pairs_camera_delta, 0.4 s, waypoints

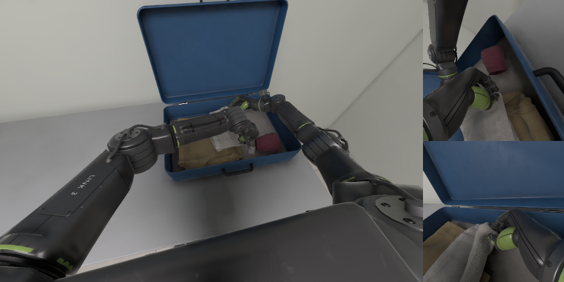R 98 -150 783, -77 51 38, -29 -81 51, 1, tips 18 43 122, 21 61 126, 4 58 125, -13 53 121, -28 56 110. L 136 3 678, -20 42 89, -91 25 -32, 3, tips 16 -42 122, 21 -59 125, 4 -61 126, -13 -53 122, -27 -55 109. Base. Head -13 55. Camera 1385, 0 -58 -82

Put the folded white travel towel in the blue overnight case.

R: position x=+0 y=+0 z=+1 rotation rx=+0.1 ry=+0.0 rz=+0.0 grip=-1 thumb thumb_x=+0 thumb_y=+18 thumb_z=-7 index index_x=-1 index_y=-15 index_z=-5 middle middle_x=+0 middle_y=-6 middle_z=-2 ring ring_x=+0 ring_y=+1 ring_z=+0 little little_x=+0 little_y=+0 little_z=+0 | L: position x=+0 y=+0 z=+1 rotation rx=+0.0 ry=-0.3 rz=+0.2 grip=-3 thumb thumb_x=+2 thumb_y=-20 thumb_z=-8 index index_x=-1 index_y=+14 index_z=-5 middle middle_x=+1 middle_y=+10 middle_z=-5 ring ring_x=+0 ring_y=+0 ring_z=+0 little little_x=+0 little_y=+0 little_z=+0 | base forward=+0 left=+0 turn_left=+0.0 | head pan=+0.1 tilt=-0.1
